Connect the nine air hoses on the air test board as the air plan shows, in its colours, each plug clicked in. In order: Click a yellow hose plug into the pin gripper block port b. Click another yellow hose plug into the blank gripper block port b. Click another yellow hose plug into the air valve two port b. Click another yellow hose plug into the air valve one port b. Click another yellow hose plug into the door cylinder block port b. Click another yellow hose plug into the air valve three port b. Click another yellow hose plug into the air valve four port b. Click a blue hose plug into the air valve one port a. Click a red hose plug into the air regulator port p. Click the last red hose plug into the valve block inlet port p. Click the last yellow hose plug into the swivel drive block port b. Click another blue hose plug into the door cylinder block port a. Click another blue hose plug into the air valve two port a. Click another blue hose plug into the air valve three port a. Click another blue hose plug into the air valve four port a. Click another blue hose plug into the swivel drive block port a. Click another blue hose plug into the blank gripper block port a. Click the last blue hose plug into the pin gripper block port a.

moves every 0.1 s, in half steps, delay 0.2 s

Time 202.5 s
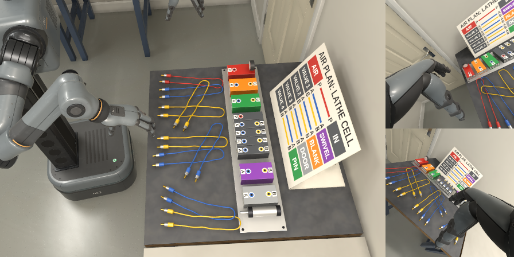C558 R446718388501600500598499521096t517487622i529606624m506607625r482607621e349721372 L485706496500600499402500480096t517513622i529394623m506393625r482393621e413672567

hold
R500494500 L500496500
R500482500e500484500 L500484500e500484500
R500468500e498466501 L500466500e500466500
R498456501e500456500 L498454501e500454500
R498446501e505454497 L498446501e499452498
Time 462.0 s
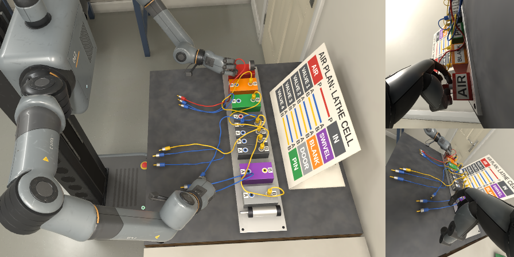C558 R495756346500600500554500584039t517509616i527584617m506544575r487540567e422650306 L533771493586540530455537581001t511466606i525441611m506455563r486457557e432700543

L492468498498502506500t504514502i501486499m500502507r500501505
L486454498498506514500t504515503i501484501m500501507r500501505
L480448497499508524500t502517509i501485507m500500506r500501505
L472448495499510528500t502511507r500501504
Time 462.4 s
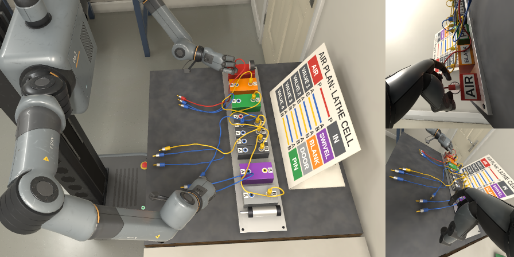C558 R495755346500600500554500584039t517509616i527584617m506544575r487540567e422650306 L531764492585545528454535582022t515480608i526426610m506457571r487459562e430694547

L464450493499512528500t501506504
L458452491499512528500t501502501r500500502
L456458492499510528500r500500501
L456464494499510528500
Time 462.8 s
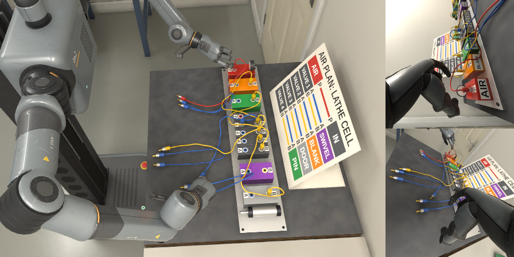C558 R495755346500600500554500584039t517509616i527584617m506544575r487540567e422650306 L523754491575563521455526585038t517491615i527416617m506457574r487460566e424680553

L456472494499508526500
L462480493499506520500
L472486495499506516500
L484494499
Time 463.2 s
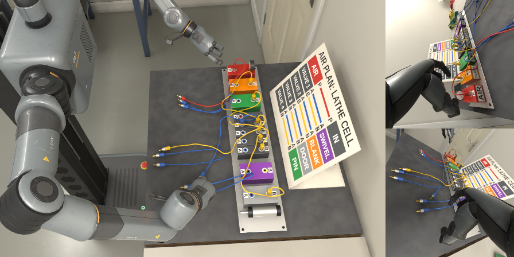C558 R495755346500600500554500584039t517509616i527584617m506544575r487540567e422650306 L514748489563576516456518588039t517491616i527416617m506456574r487460567e420669555

hold
L500500500
hold
hold
L496502496502504506500
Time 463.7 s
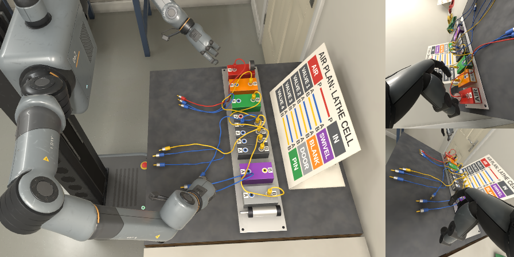C558 R495755346500600500554500584039t517509616i527584617m506544575r487540567e422650306 L511747489560578515457517589039t517491616i527416617m506456574r487460567e419667555

L492506494504510512500
L488510492505514516500
L484514491505516520500
L482516487507520524500
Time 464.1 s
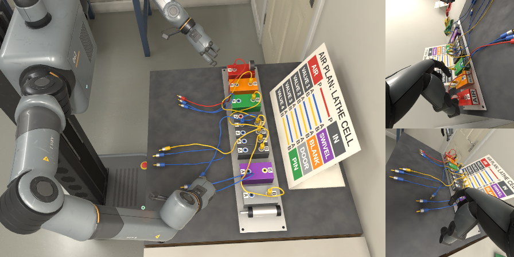C558 R495755346500600500554500584039t517509616i527584617m506544575r487540567e422650306 L510749488555582513461511592039t517491616i527416617m506456574r487460567e421664555

L480516487507522526500
L480516487507522526500
L478516487509522528500
L478516487509522528500
